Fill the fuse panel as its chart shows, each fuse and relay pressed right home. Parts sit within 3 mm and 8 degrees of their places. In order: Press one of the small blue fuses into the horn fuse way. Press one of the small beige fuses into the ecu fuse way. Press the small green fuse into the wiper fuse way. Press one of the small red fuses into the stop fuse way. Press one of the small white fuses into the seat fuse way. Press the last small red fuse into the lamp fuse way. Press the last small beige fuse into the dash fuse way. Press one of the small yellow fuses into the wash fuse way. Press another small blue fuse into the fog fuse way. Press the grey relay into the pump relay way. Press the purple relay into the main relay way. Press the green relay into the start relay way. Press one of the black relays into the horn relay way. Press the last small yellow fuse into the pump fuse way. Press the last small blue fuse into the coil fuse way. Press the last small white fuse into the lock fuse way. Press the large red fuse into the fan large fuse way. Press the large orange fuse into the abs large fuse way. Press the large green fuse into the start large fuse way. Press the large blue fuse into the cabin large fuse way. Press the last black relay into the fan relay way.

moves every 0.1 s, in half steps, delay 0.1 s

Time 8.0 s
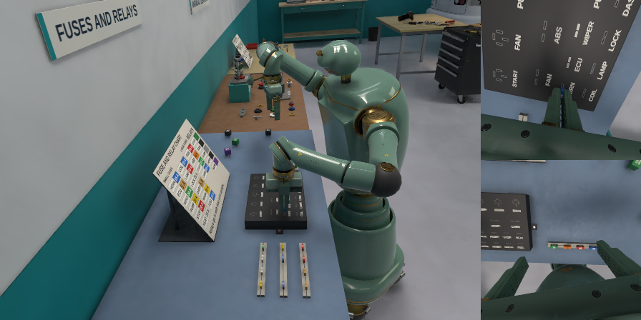C528 R519628576500600500483500599110e522581648 L520675481500600500600500491004e584630449

L502510501
L500510500
L502510501
L502510501
L502512501
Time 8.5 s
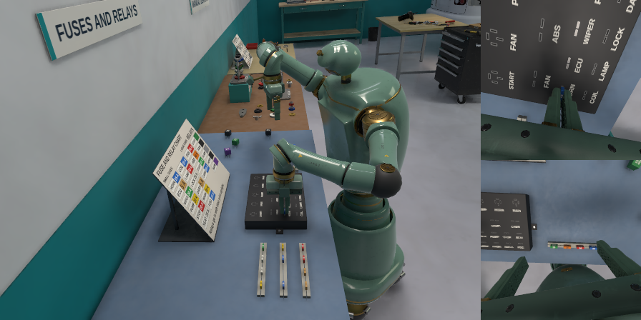C528 R520628577500600500483500599110e522581648 L520678481500600499600500490004e585631449

L502514501
L502514501
hold
hold
L502502501
L502498501
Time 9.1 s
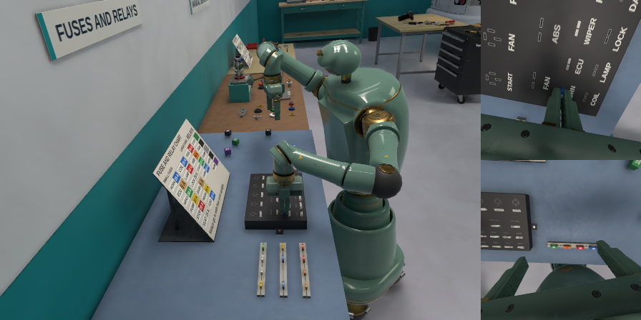C528 R520628577500600500483500599110e522581648 L520679481500600499600500490004e585632449

L502496501
hold
hold
L502498501500500500515
L502498501501500498511
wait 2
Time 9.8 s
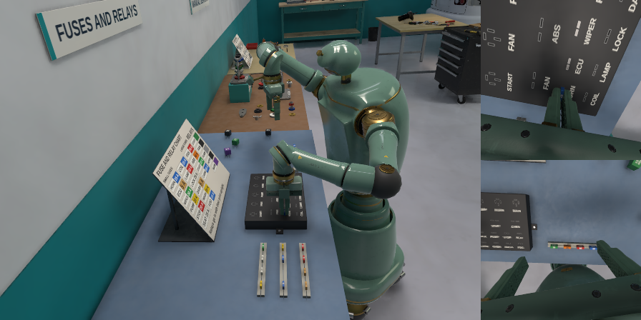C528 R519628576500600500483500599110e522581648 L520679481501600499600499490004e584632449

R502500501
hold
hold
L500498500
L500486500
L501474496
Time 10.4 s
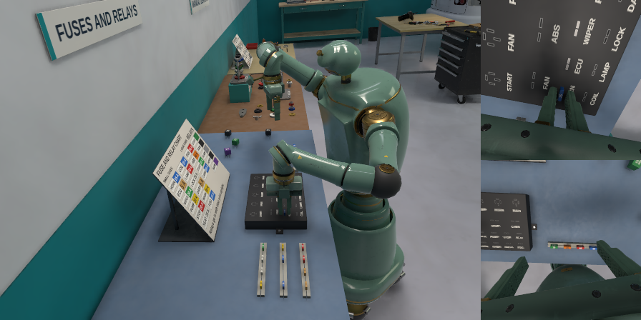C528 R519628576500600500483500599110e522581648 L520678481501600499599499490015e584632449

L504464482
L506462462500500500507
L507474430
L509494407
L512502398
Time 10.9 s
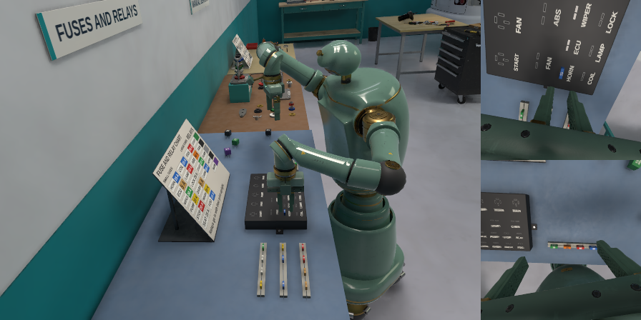C528 R519628576500600500483500599110e522581648 L521671472501600500600499490022e588628448

L510504397
L510502397
L510504397
L511504395
L510504397
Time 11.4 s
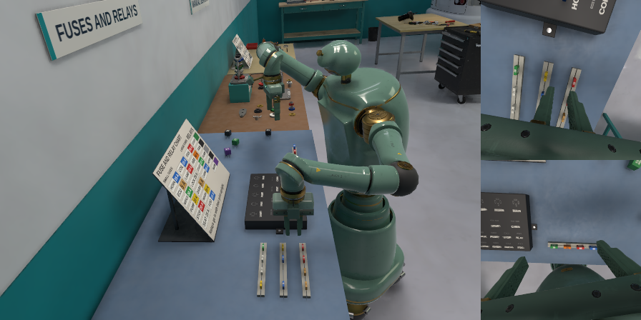C528 R519628576500600500483500599110e522581648 L523672444501600500599499490022e594629446

L510504397497500501500
L510506399
L510520410
L506534426499500502500
L503540456
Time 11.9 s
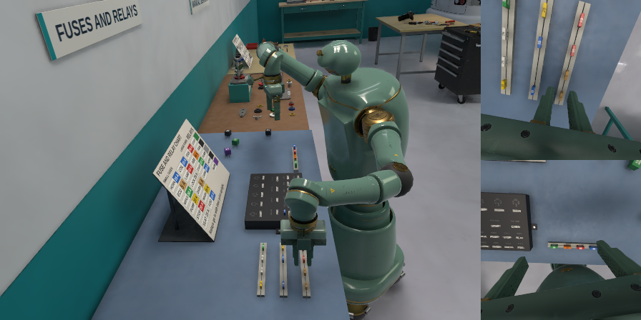C528 R519628576500600500483500599110e522581648 L526674417501600501600499490022e590630447

L502538484
L501522496
L500506500
hold
hold
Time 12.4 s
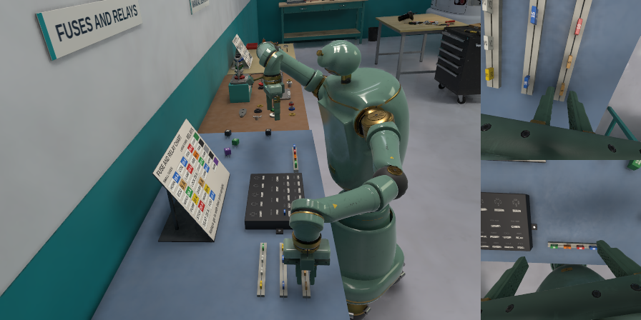C528 R519628576500600500483500599110e522581648 L526682411500600501600500490022e588632448

hold
L502514501498498499500
L504526500498498499493
L504522500
L502510501
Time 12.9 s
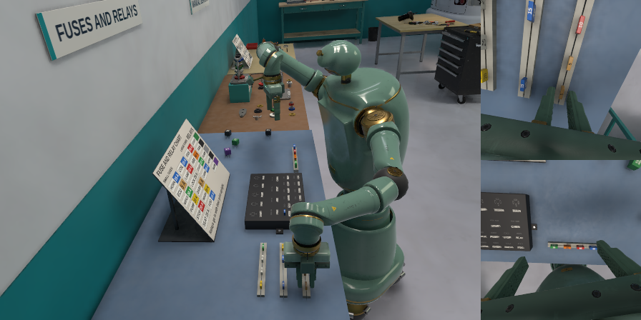C528 R519628576500600500483500599110e522581648 L527686411500600500600500491015e589634448

hold
hold
L500500500499500502485
hold
L500500500500500500500
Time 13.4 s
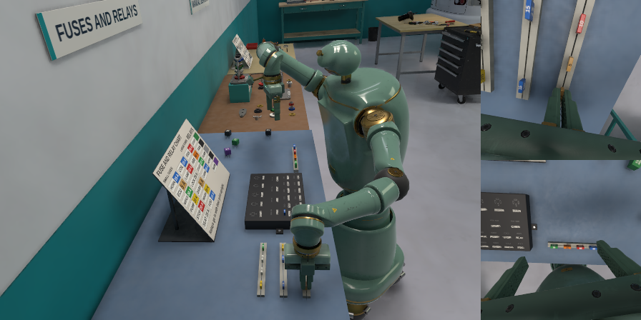C528 R519628576500600500483500599110e522581648 L527686411500600499600500491004e589634448

hold
L502498501
L502490501
L501476503
L500454506
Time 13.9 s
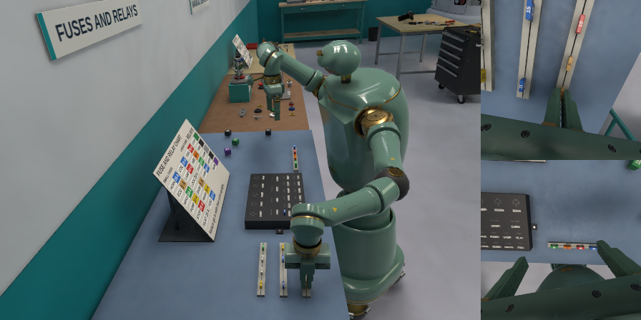C528 R519628576500600500483500599110e522581648 L527685411500600500600500491004e589634447

L500436517
L498434546
L495446577
L494470596
L493490606
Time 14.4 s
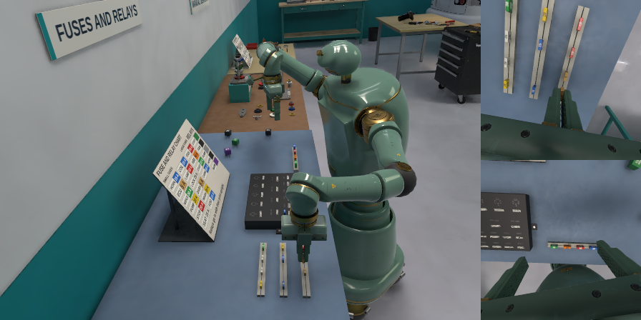C528 R519628576500600500483500599110e522581648 L526670423500600498600500491004e593629447

L491498610
L491498610
L493498611
L493498611
L493500611
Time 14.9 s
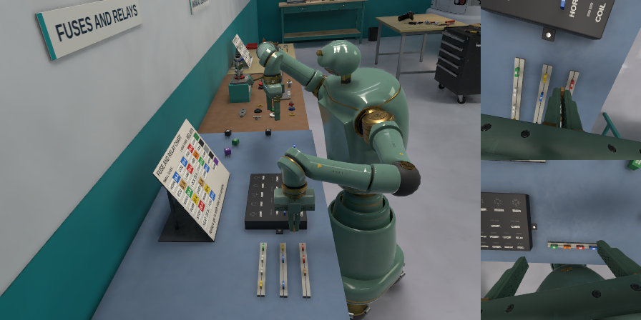C528 R519628576500600500483500599110e522581648 L524670452500600498600500491004e595629446

L491500610e468494505
L491498610
L491498610
L493504606
L494510596
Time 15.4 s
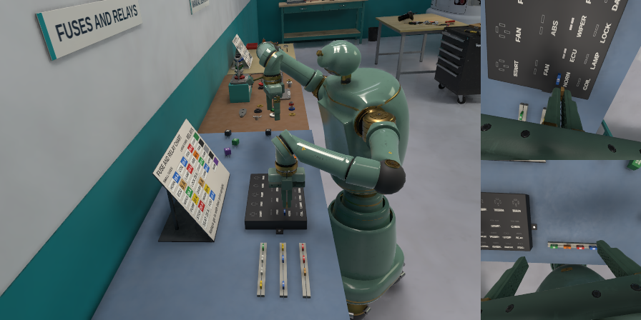C528 R519628576500600500483500599110e522581648 L522669481500600498600500491004e586628448

L496522563
L500530530
L501522509
L501506503502500501500
hold
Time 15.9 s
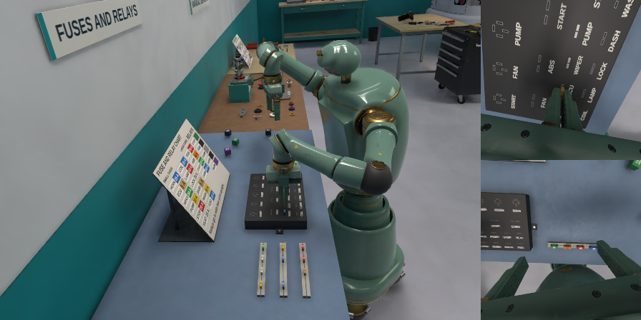C528 R519628576500600500483500599110e522581648 L521675492500600499600500491004e579629450

hold
hold
L501504498
L501508498498502499500
L503508499
L502508501498500499500
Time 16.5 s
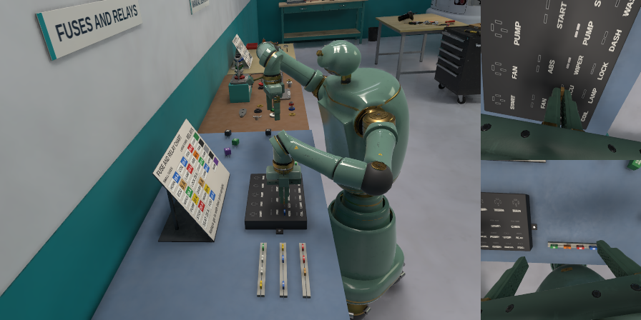C528 R519628576500600500483500599110e522581648 L521676492500600499600500491004e579630450

L500510500
L500510500
L500512500
L500514500
L500514500
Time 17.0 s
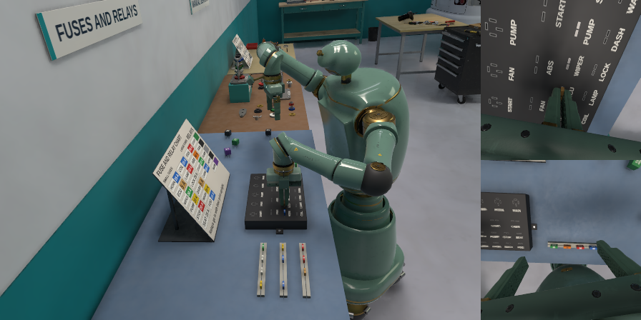C528 R520628577500600500483500599110e522581648 L521678492501600498600499491004e579631450

L501512498
hold
hold
L500510500
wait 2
L500504500
L500498500
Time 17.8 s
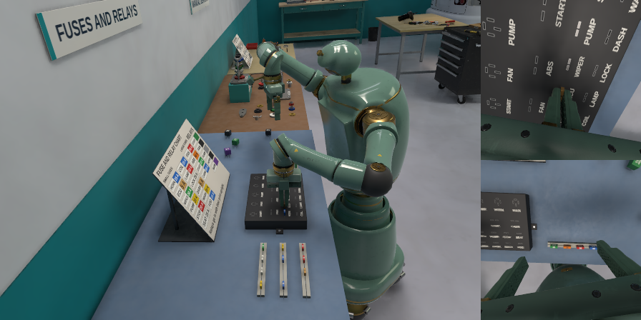C528 R520628577500600500483500599110e522581648 L521679492501600498600499491004e579631450

hold
hold
L500498500500500500515
L500500500500500500511
hold
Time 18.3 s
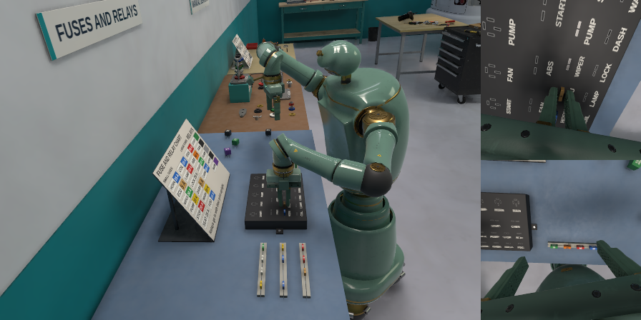C528 R519628576500600500483500599110e522581648 L521679492501600498600499491015e579631450

L502498501
L503486499
L501472498500502500500
L499462497500508500500
L496460492500516500507
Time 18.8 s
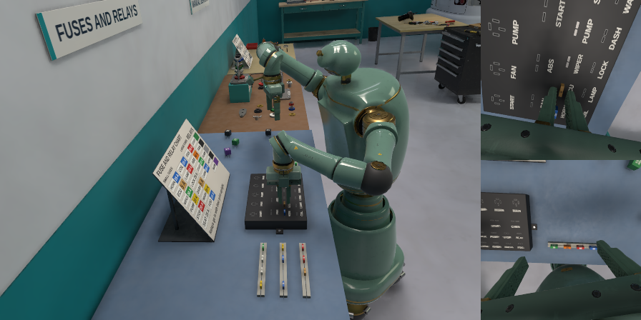C528 R519628576500600500483500599110e522581648 L521675492501600498599499489015e579630450

L494476487500526500500
L493492485500536500500
L494500483500538500500
L492500482500538500500
L492500482500538500500
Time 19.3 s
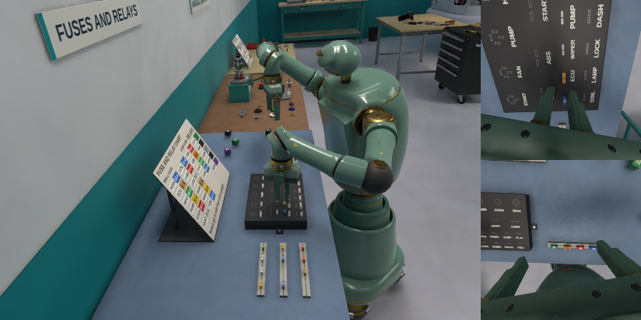C528 R519628576500600500483500599110e522581648 L519671488500600499592499461022e579629450

L492500482500538500500
L494500483497538501500
L494502483497538501500
L492500482500538500500
L492500482500538500500
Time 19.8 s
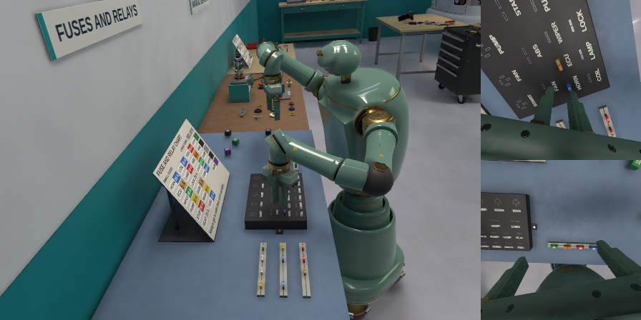C528 R519628576500600500483500599110e522581648 L517671483500600498572499431022e580631450

L492500482500538500500e499516502
L492500482500538500500
L494500483500538500500
L494500483498538499500
L492500482498538499500
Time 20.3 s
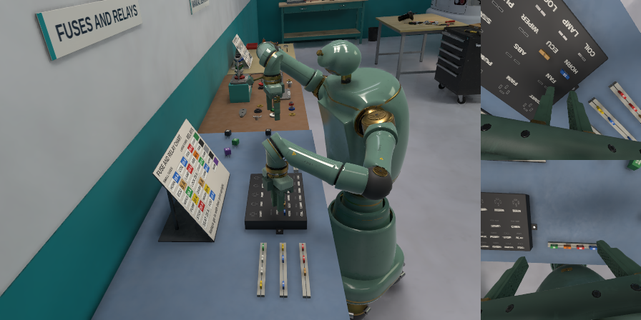C528 R519628576500600500483500599110e522581648 L514671478500600500542500409022e579634451

L492500482499538502500
L492500482499538502500
L494500483500538500500
L492500482500538500500
L492500482498538499500
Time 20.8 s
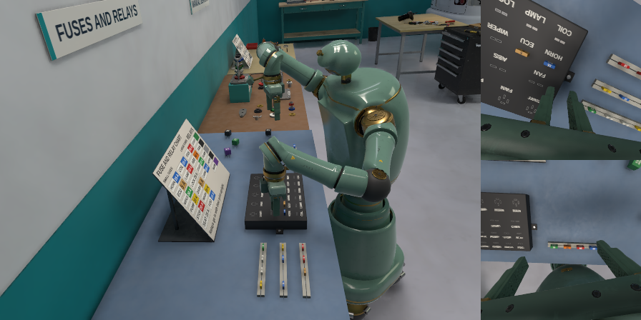C528 R519628576500600500483500599110e522581648 L512672472499600500503500400022e579636451

L494500483498536499500
L494500483500536500500
L492500482500538500500e496518505
L492500482497538501500
L494500483497538501500
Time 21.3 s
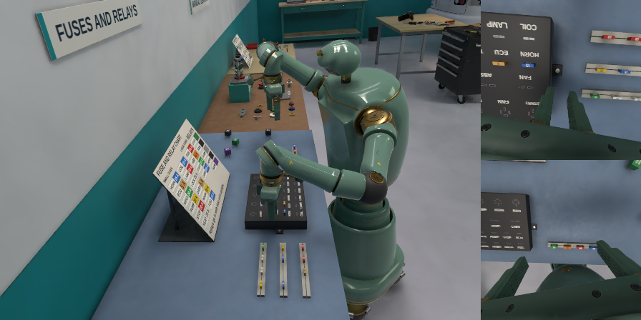C528 R519628576500600500483500599110e522581648 L509672468499600500471500404022e577639452

L494500483500538500500
L492500482500538500500
L492500482500538500500e495500502
L492500482498538499500
L494500483497538501500
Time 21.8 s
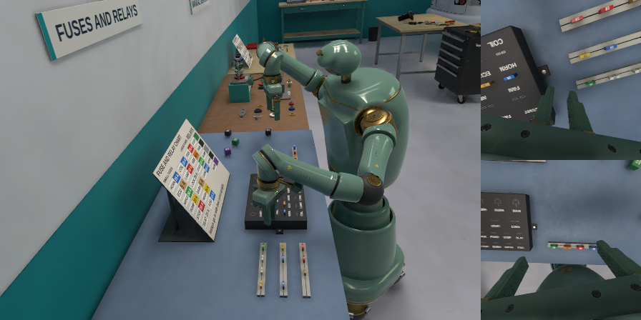C528 R519628576500600500483500599110e522581648 L507672463500600501438500421022e575641453

L494502483500538500500e495500502
L492500482500538500500e493496502
L492498482497538501500
L494500483497538501500
L494500483500538500500e495498502
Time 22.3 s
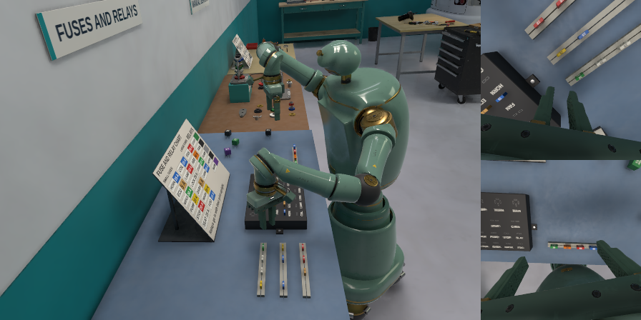C528 R519628576500600500483500599110e522581648 L505673458500600500414500449022e574641454

L492500482500538500500
L492498482498538499500
L492500482498538499500e492496504
L492500482499538502500
L494502483499536502500
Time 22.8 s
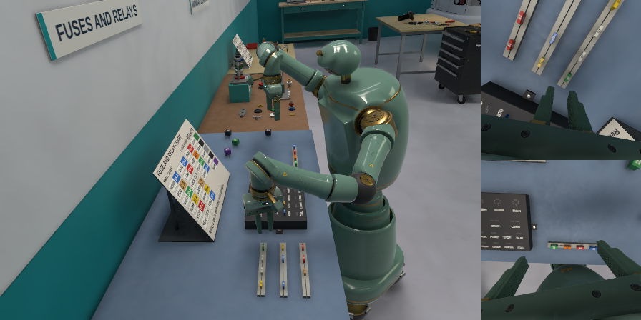C528 R519628576500600500483500599110e522581648 L502673453500600500401500486022e571641455

L495516483498534499500
L495528485498532499500
L495538490499520502500
L498540495499508502500
L500524500
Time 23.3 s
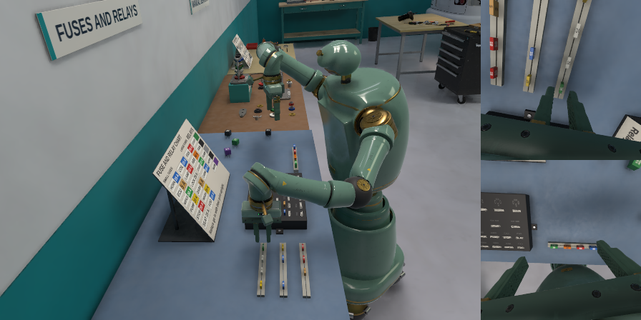C528 R519628576500600500483500599110e522581648 L500680449500600500400500509022e569645457

L502506501
hold
hold
L499514504
L498526506501500498493
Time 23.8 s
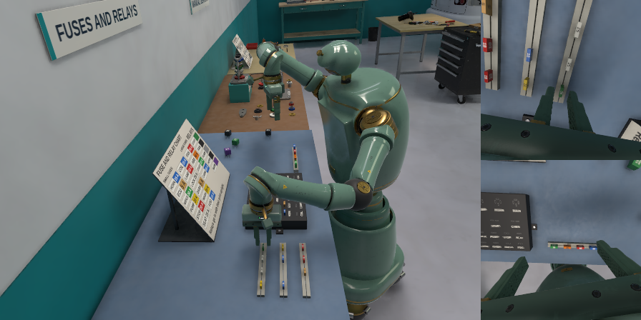C528 R519628576500600500483500599110e522581648 L500682449500600500400500509022e570647458

L500522504
L501510503
hold
hold
L499498502499500502485
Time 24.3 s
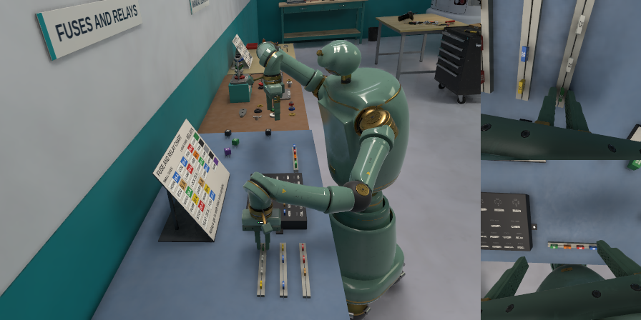C528 R519628576500600500483500599110e522581648 L500686450500600500400500509015e570649458

hold
L502500501500500500500
hold
L500498500
L500490500
L502476501
L504452506
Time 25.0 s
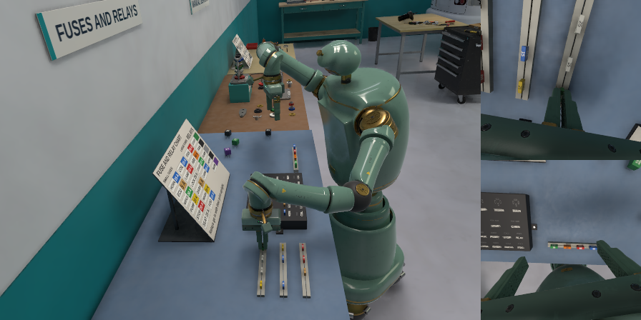C528 R519628576500600500483500599110e522581648 L500686450500600500400500509004e570649458

L507434515
L516434542
L527446570e523456479
L538468589
L542488599
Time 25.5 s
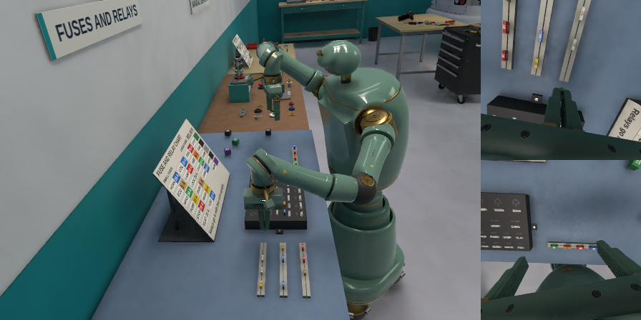C528 R519628576500600500483500599110e522581648 L503671459499600499400499509004e572640454

L541498603
L541498603
L541498603
L542498601
L539502597
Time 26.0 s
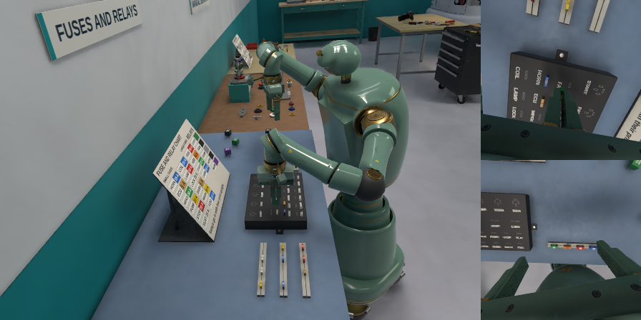C528 R519628576500600500483500599110e522581648 L515669485499600499400500509004e576636452

L536508588503500499500
L523522558
L511530528
L505522510
hold
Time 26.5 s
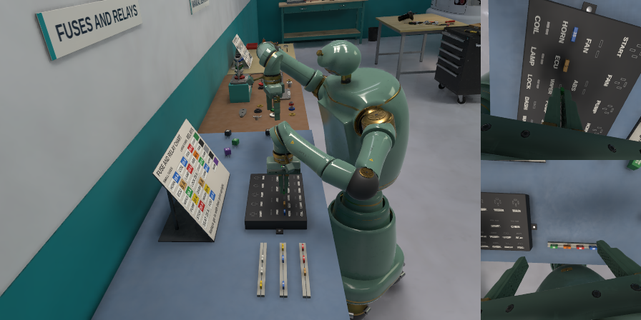C528 R519628576500600500483500599110e522581648 L522674504500600500400500509004e572637454

L501500503
hold
hold
hold
L500502500e499510502
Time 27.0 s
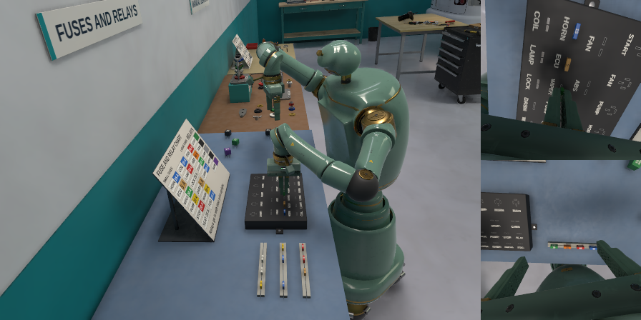C528 R519628576500600500483500599110e522581648 L522675504500600500400500509004e572637454

L501506503503500499500
L501508503
L502510501
L502510501
L502508501
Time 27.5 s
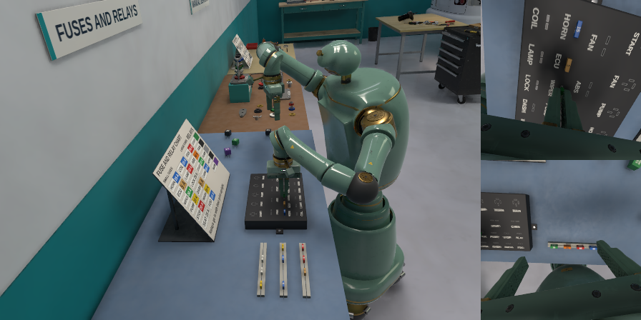C528 R519628576500600500483500599110e522581648 L522677504501600501400501509004e572640454

L500510500
L500512500
L500514500
L500514500
L500512500
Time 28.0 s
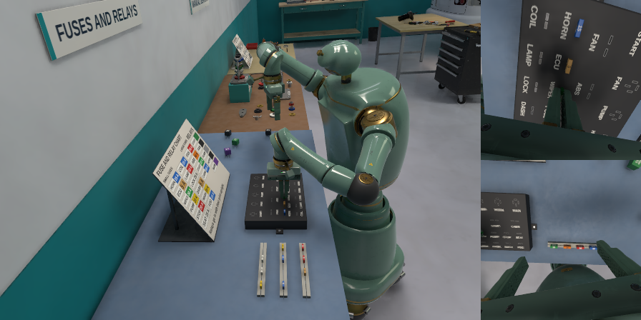C528 R520628576500600500483500599110e522581648 L522679504501600501400501509004e573641455

hold
hold
L500502500
L500498500
L500496500
hold
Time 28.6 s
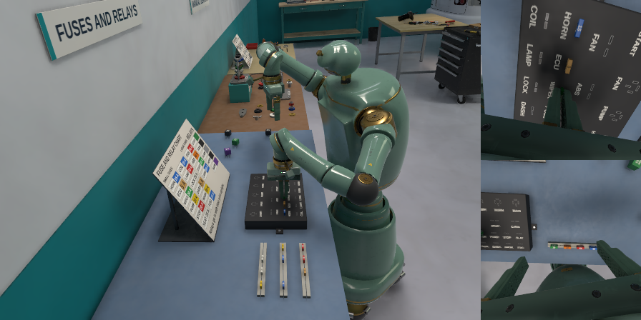C528 R519628576500600500483500599110e522581648 L522679504501600501400501509004e572641455

hold
hold
L500498500500500500514
L500498500500500500511
hold
L502498501
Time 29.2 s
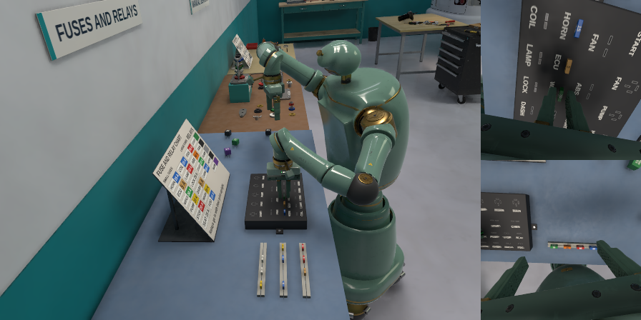C528 R519628576500600500483500599110e522581648 L522678504501600501400501509015e572641455

L502488501
L503474499
L504464482
L506462462500500500507
L510476433
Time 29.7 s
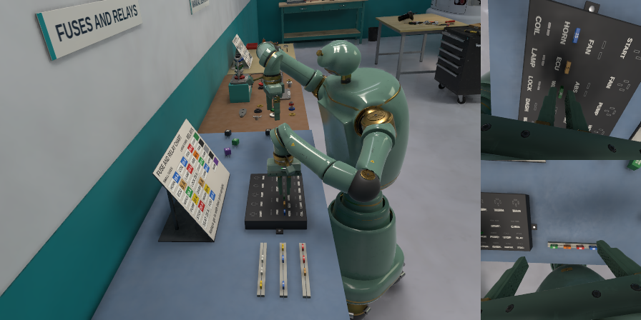C528 R519628576500600500483500599110e522581648 L523672501501600501400501509015e573637454

L514494411
L515504401497500501500
L514504399
L514504399
L514504399
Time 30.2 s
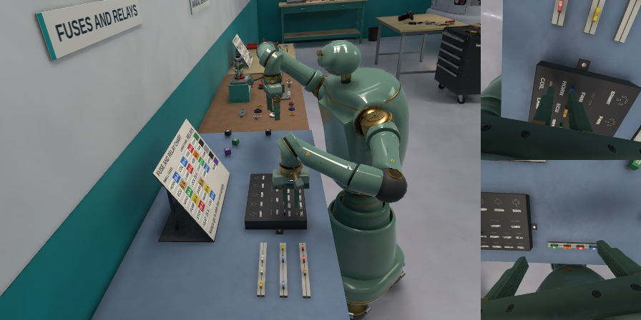C528 R519628576500600500483500599110e522581648 L526672474500600501400500509022e591634447

L516504399
L515506403497500501500
L513520413
L509536429
L505542457
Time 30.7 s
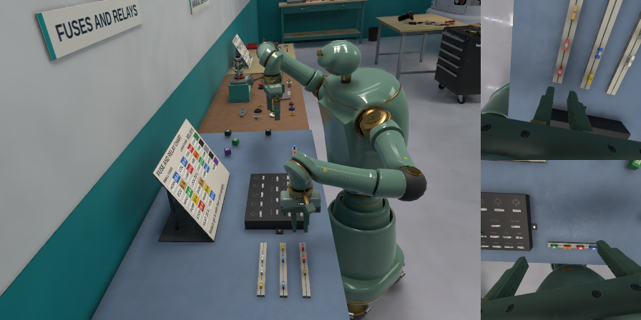C528 R519628576500600500483500599110e522581648 L529677449500600501400500509022e601633446

L501538485
L500522500
hold
hold
hold
L504512500
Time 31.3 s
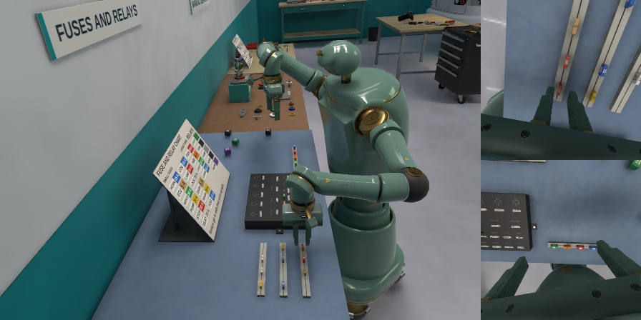C528 R519628576500600500483500599110e522581648 L529682447500600500400500509022e602634446

L506524500499500502493
L504522500
L502510501
L502504501
hold
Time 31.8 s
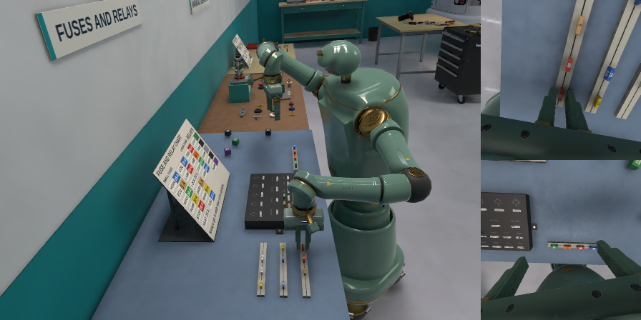C528 R519628576500600500483500599110e522581648 L530686447499600500400499509015e603634446

hold
L500498500500500500485
hold
hold
hold
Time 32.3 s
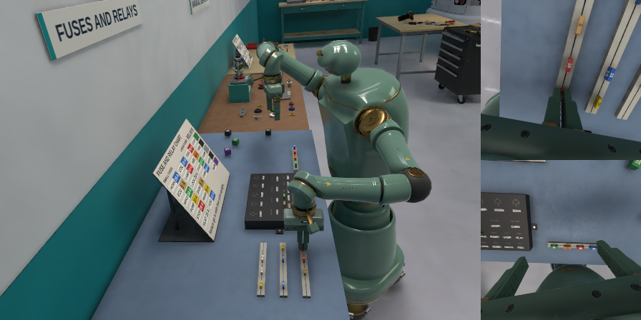C528 R519628576500600500483500599110e522581648 L530686447500600500400500509004e603634446

hold
L502490501
L501476503
L500454506
L500436517
L499436544
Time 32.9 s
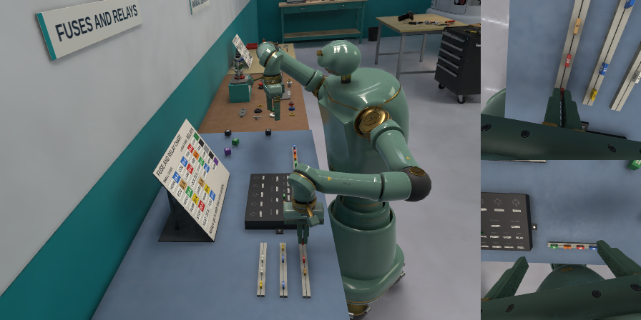C528 R519628576500600500483500599110e522581648 L530679448499600500400499509004e603633446

L496448575
L493470593
L492490603
L492498608
L492498608
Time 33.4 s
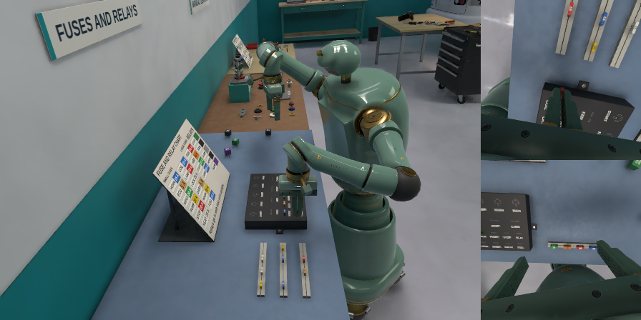C528 R519628576500600500483500599110e522581648 L529670470499600499400499509004e596633446

L492498608
L492498608
L492498608
L492498608503500499500
L492498608e421504535
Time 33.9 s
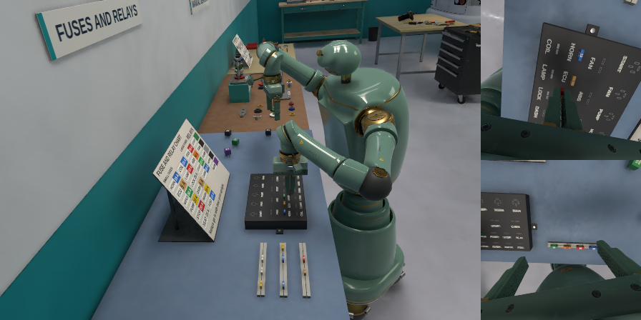C528 R519628576500600500483500599110e522581648 L527669499499600499400500509004e579634451

L492500608e418504544
L494504602e422502548
L495508590
L497520559
L498530527
